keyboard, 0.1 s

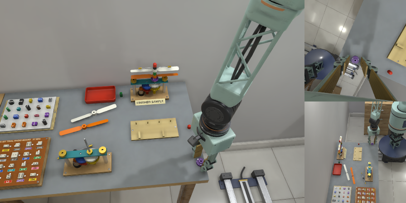R 190 853 414, 0 100 0, -38 0 92, 48. Base. Camera 879, 0 78 63, 100 -1 0

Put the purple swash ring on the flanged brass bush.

> x40
